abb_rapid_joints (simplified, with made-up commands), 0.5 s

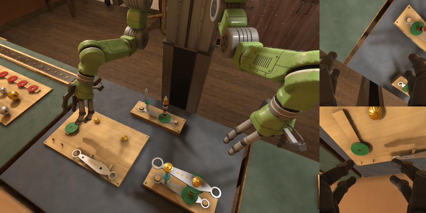R joints -2 -7 10 110 142 95 77, 539 -223 972, 56 -14 -82, 25 97 0, 67, tips 18 -42 147, 18 42 147, -18 42 147, -18 -42 147. L joints 30 -21 84 55 108 162 -156, 421 394 1081, 0 0 -100, 59 -81 0, 126, tips 18 74 147, 18 -74 147, -18 -74 147, -18 74 147. Torso joints 840. Base. Camera 768 258 1540, -57 -28 -77, -45 89 1
T_ROB_R: MoveAbsJ [-1.7,-7.0,9.7,110.2,142.2,94.7,76.9], v10, fine, tool0;
T_ROB_R: g_MoveTo 67.4;
T_ROB_R: Set_thumb [18.3,-41.6,146.9];
T_ROB_R: Set_index [18.4,41.8,146.6];
T_ROB_R: Set_middle [-18.4,41.9,146.7];
T_ROB_R: Set_ring [-18.4,-41.8,146.6];
T_ROB_L: MoveAbsJ [30.1,-21.1,83.7,55.0,107.8,161.8,-156.1], v10, fine, tool0;
T_ROB_L: g_MoveTo 126.1;
T_ROB_L: Set_thumb [18.4,74.0,146.6];
T_ROB_L: Set_index [18.4,-74.1,146.5];
T_ROB_L: Set_middle [-18.4,-74.1,146.5];
T_ROB_L: Set_ring [-18.4,74.1,146.5];
Set_torso [840.2];
Set_base [0.0,0.0,0.0];

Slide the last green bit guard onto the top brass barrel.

T_ROB_R: MoveAbsJ [5.1,-0.5,4.5,98.6,149.7,80.4,80.1], v200, fine, tool0;
T_ROB_R: g_MoveTo 67.9;
T_ROB_R: Set_thumb [18.3,-41.8,147.0];
T_ROB_R: Set_index [18.4,41.6,146.5];
T_ROB_R: Set_middle [-18.4,42.2,146.8];
T_ROB_R: Set_ring [-18.4,-42.1,146.6];
T_ROB_L: MoveAbsJ [30.1,-21.2,83.8,55.0,107.8,161.8,-156.2], v10, fine, tool0;
